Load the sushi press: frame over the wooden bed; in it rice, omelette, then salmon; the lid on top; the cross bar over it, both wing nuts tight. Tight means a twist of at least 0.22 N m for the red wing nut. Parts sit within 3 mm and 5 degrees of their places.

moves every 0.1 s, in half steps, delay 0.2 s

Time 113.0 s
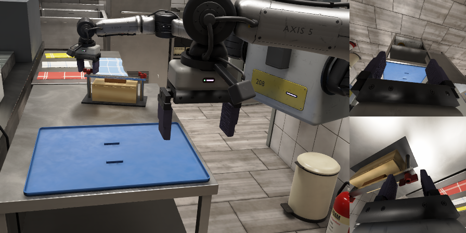C523 R414612620501600502403500525056e494559631 L512564380498600501404498473094e595525381

R500500500
hold
hold
R503500529
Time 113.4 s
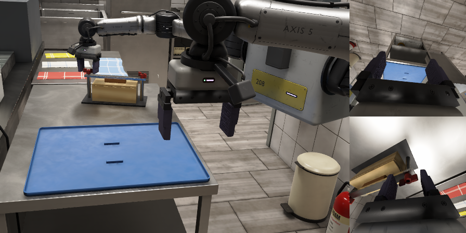C523 R414612620500600500403500525056e495559631 L512564380498600501404498473094e595525381

R511500553
R535500554
R555500532
R564500498
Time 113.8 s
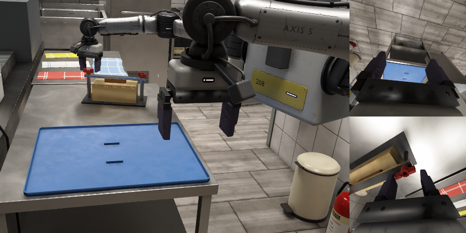C523 R415612626500600500403500525056e496560632 L512564380498600501404498473094e595525381

R555500466
R535500439
R513500426
R489500425
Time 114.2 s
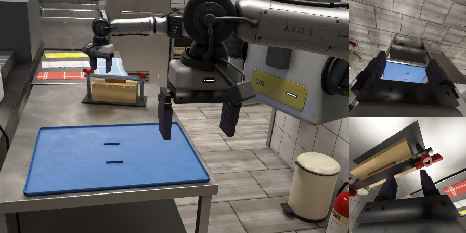C523 R428612623500600500403500525056e507561641 L513564380498600501404498473094e595525381

R473500431
R459500451
R453500475
R454500505
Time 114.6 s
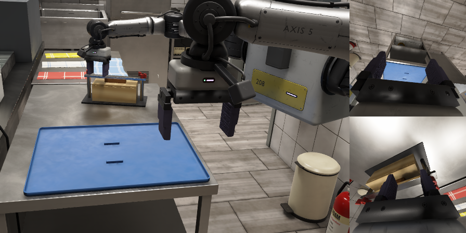C523 R424612610500600500403500525055e503561638 L513564380498600501404498473094e595525381

R461500528
R476500552
R491500567
R512500571
